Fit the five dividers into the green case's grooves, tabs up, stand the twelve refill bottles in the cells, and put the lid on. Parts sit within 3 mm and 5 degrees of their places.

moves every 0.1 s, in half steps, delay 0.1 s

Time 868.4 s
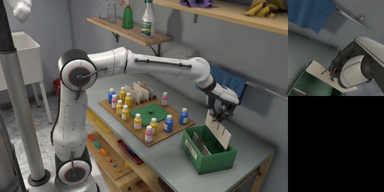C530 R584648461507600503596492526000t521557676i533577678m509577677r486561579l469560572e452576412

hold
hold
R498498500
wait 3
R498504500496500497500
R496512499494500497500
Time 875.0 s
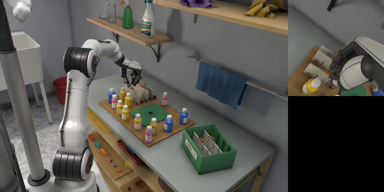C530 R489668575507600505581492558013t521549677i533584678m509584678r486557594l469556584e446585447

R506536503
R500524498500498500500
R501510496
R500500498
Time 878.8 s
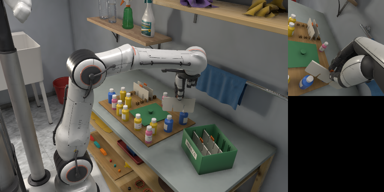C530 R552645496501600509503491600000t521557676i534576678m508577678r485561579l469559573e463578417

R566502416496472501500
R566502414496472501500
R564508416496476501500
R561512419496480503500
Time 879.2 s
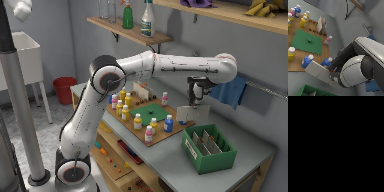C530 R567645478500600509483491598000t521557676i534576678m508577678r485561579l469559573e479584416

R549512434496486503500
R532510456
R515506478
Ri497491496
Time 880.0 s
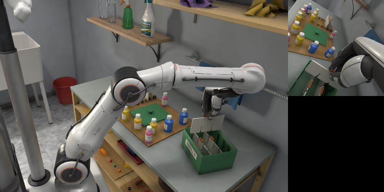C530 R576648465498600507475493597000t521557676i533577678m508577678r485561579l469559573e489590415

R492520499501502496500
R496526499
R498530500
R498530498
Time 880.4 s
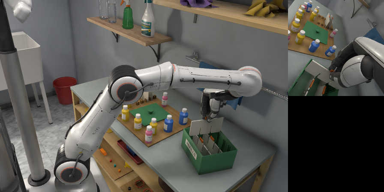C530 R576652465499600507476493597000t521557676i533577678m508577678r485561579l469559573e487588415

R498530498
R498534498
R498540498
R499540496
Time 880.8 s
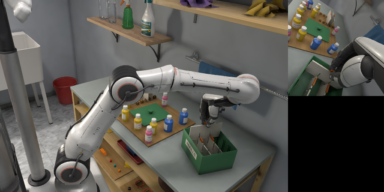C530 R576661465499600507476493597000t521557676i533577678m508577678r485561579l469559573e488589415

R499536496
R498530498
R498526498
R498532498
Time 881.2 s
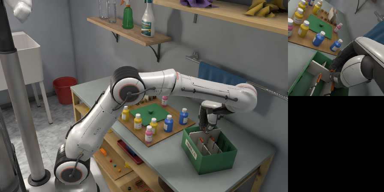C530 R576669465499600507476493597000t521557676i533577678m508577678r485561579l469559573e489589415

R498538500
R498536500
R498524500
R498512498
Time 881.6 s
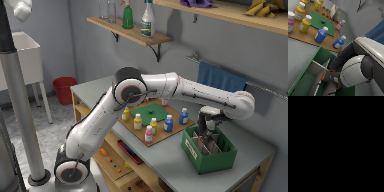C530 R576676465499600507476493597000t521557676i533577678m508577678r485561579l469559573e490590415

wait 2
R498502498t501509497i499495498m500495498
R498500498t499500500i500499500m500499500
R498498498t500499500i500501500m500501500
R498494498t500498500i500502500m500502500
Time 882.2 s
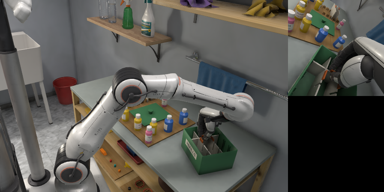C530 R576676465499600507475493597001t521555677i533578678m508578678r485561579l469559573e490590415

R498488498t500498500i500502500m500502500
R498478500502500500500t500498500i500502500m500502500
R498460500t500495500i500505500m500504500r500498505l501498503
R496446503i500504500l501496505
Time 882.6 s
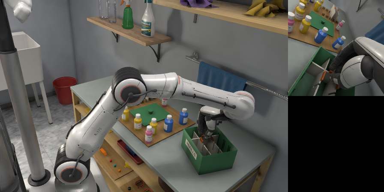C530 R576672465499600508476492597007t521553677i533581678m508581678r485560580l469559573e489590415

R482452530500508500500r500498510l501498507
R466470562500518500500t501498500r500499507l501499504
R453486583498522500500r500500505l501500503
R448494592500524500500r500500503l500500502
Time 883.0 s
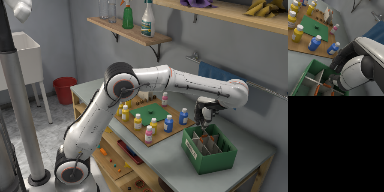C530 R571665474500600508484492598013t521549677i533584678m508584678r485558589l469556580e484586416

R447498594502526500500r500500503l500500502
R448500592502526498500l500500502
R448500592502526498500r500499502l501500502
R448498592502524498500l501500502
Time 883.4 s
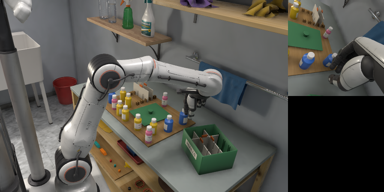C530 R559665496501600507505493600013t521549677i533584678m508584678r486558593l469556583e469581420

R445498594502526498500l501500502
R446498592502526498500
R447498594502526498500
R447498594502526498500
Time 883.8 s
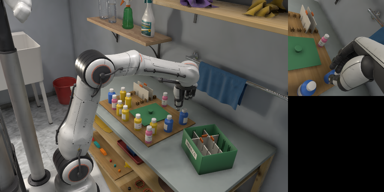C530 R548666517501600506525494597013t521549677i533584678m508584678r486557594l470556584e462579422

R448498592504524497500
R445498594504524497500
R448500592502524498500
R448498590502524498500
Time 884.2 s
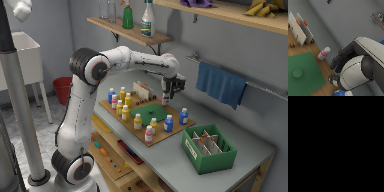C530 R539666535503600506540493591013t521549676i533584678m508584678r486557594l470556584e459579425

R450498588502524498500
R450498588502524498500
R448500590502524498500
R445500594502524498500
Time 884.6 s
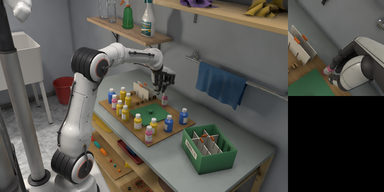C530 R527666557504600505559493581013t521549677i533584678m508584678r486557594l470556584e457581436

R447500594502524498500
R448500592502524498500
R448498592502524498500
R450498592500524498500
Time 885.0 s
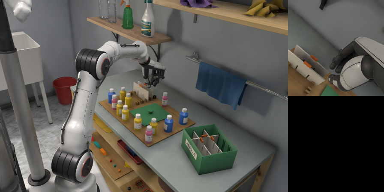C530 R517666574505600505571493570013t521549677i533584678m508584678r486557594l470556584e457586447

R458500573500520498500
R469500550502514500500
R482498528502508500500
hold
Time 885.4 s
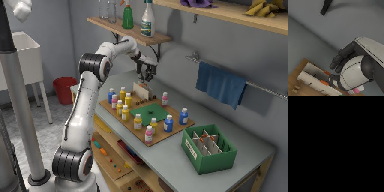C530 R509666590506600504581493559013t521549677i533584678m508584678r486557594l470556584e455596463

hold
hold
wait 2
R500496498
hold
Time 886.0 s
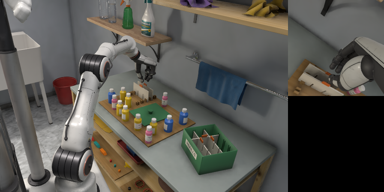C530 R509666590506600504580492559013t521549677i533584678m508584678r486557594l470556584e455596463

R500496498
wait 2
R506516501
R511534506
R510542503
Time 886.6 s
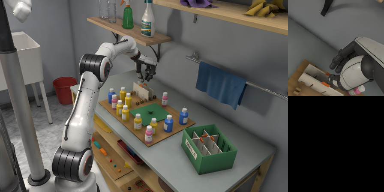C530 R510668590506600504580493559013t521549677i533584678m508584678r486557594l470556584e456598465

R502532500
R498516498
hold
hold
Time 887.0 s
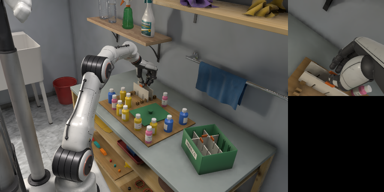C530 R511675591506600504580493559013t521549677i533584678m508584678r486557594l470556584e456598466

R500496498
Rt500503500i501497500m500496500
Rt500505500i501495500m500494500
Ri500495500
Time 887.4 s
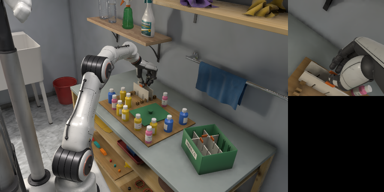C530 R511675591506600504580492559011t522550677i534582678m508582678r486557594l470556584e456598466

Rt500504500i500494500m500494499
Rt500504500i500494500m500495500
Rt499500500i500497500m500499500
Rt500507497i499498498m500498498r500500499l500500499
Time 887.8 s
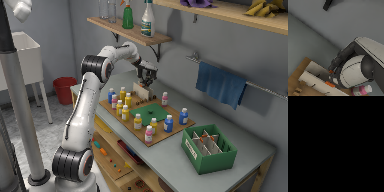C530 R511675591506600504580492559001t521553677i534576679m509576679r486557594l470556584e456598466

Rt501514495i498495497m500495496r500500496l501500496
Rt502519493i498493496m500492495
R498492498r500500496l501501496
R498484498i498492497m499492496r500500496l501501496
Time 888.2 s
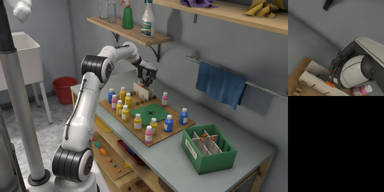C530 R511675591506600504580493559000t522556676i534576677m509576677r486557590l470556580e456598466

R501460496r500501496
R504440488500498500500r500501496l500501497
R517428464500492500500r500501496l500501497
R528426437500486500500
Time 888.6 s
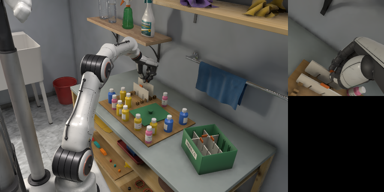C530 R513664588506600504579492561000t521556676i533576678m509576677r486558585l470558576e456595461

R534426426502484500500r500501496l500501497
R536428422502482500500
R539438418500480500500
R542450413498480500500r499502498l500501499
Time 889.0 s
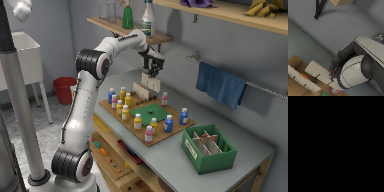C530 R521649572506600506569491571000t521556676i533576678m509576677r486558581l469559573e456585445

R542466407498480502500
R545482403500478502500
R548492399500476502500
R547496401500478502500
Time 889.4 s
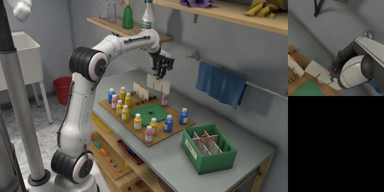C530 R530645551505600507556492582000t521556676i533576678m509576677r485560580l469560573e456579430

R547498401498478502500
R547500401498476500500
R548500399498476500500
R548500399498476502500
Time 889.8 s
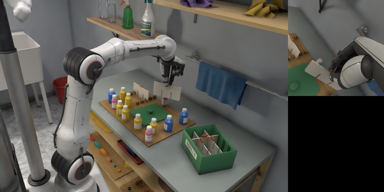C530 R539645533504600508543491590000t521556676i533576678m509576677r485560580l469560573e455577423

R548498399498476502500
R547500401498478502500
R547500401498478502500
R547502401498476502500
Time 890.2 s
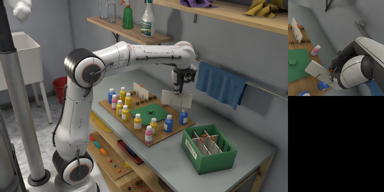C530 R550645509503600508524491597000t521556676i533576678m509576677r485560580l469560573e457577417

R547502401498476502500
R548502399496476503500
R545502401496476503500
R547502401496476503500
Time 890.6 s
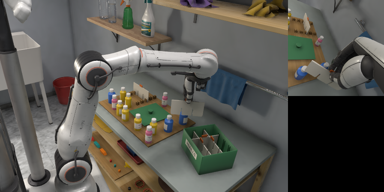C530 R561645488502600509506491599000t521556676i533576678m509576677r485560580l469560573e465579416

R547502401496476501500
R547502401496476501500
R545502401496476503500
R545504401496476503500
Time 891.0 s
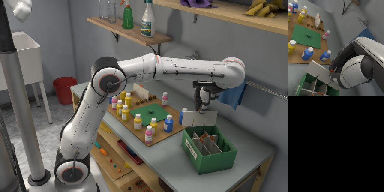C530 R571645467500600509488492599000t521556676i533576678m509576677r485560580l469560573e478583414

R547508401496480503500
R544510407497484504500
R534512424497490504500
R523512445496494501500
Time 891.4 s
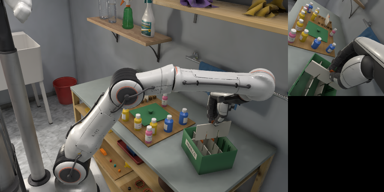C530 R580647448499600509476491597000t521556676i533576678m509576677r485560580l469560573e491590409

R510506471
hold
hold
R498500502498500502500
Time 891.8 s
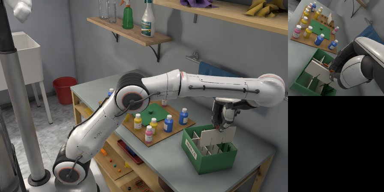C530 R582648444499600507475492597000t521556676i533576678m509576677r485560580l469560572e493592408

hold
hold
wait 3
R496500501
hold
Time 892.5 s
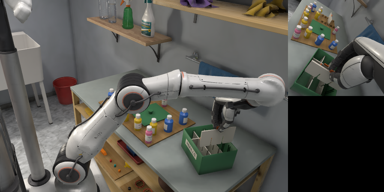C530 R582648444498600507475493597000t521556676i533576678m509576677r485560580l469560572e493592408

R498498500
hold
hold
R498502500504498501500
